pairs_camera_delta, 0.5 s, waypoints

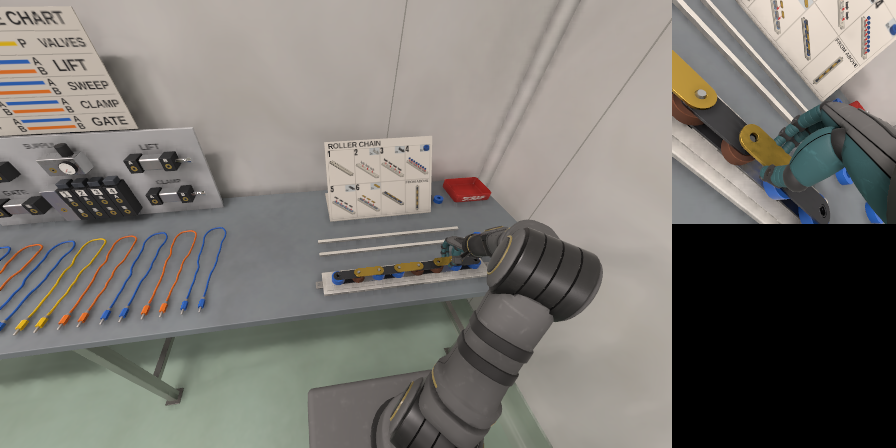R 351 110 778, 0 73 68, -13 -67 73, 24, tips 13 18 104, 18 54 105, 4 55 105. Base. Head -8 43. Camera 669, 0 -73 -68

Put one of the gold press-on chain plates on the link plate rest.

position x=-1 y=-28 z=-5 rotation rx=+0.4 ry=+7.5 rz=+6.9 grip=-15 thumb thumb_x=+1 thumb_y=+14 thumb_z=-3 index index_x=+0 index_y=-9 index_z=-3 middle middle_x=+0 middle_y=-4 middle_z=-1
